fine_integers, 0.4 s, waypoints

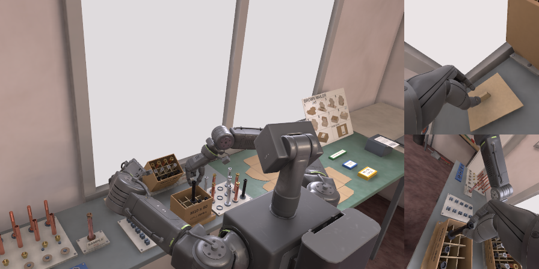R 476 -46 193, 0 0 -100, 38 93 0, 2, tips 14 28 104, 14 49 106, 5 37 53, -9 36 47, -18 35 43. L 724 125 64, 10 0 -100, -99 -10 -10, 9, tips 13 -24 105, 13 -54 106, 6 -36 63, -8 -34 56, -18 -33 50. Base. Camera -349 621 952, 68 -57 -46, -61 -79 8
47606,-4586,19279,6043,30782,-41,236,1450,2845,10435,1393,4932,10568,521,3748,5311,-870,3557,4729,-1817,3478,4281,72410,12519,6397,-22743,20626,-1107,851,1261,-2408,10461,1265,-5396,10561,565,-3643,6272,-821,-3395,5577,-1801,-3279,5050,0,0,0

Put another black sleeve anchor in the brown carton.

47219,-4613,15662,6048,30786,-34,19,1454,3845,10135,1519,3933,10237,516,3748,5299,-887,3573,4712,-1782,3479,4271,72415,12508,6392,-22740,20624,-1101,853,1252,-2378,10487,1229,-5414,10583,562,-3646,6284,-899,-3401,5533,-1777,-3303,5080,0,2,1
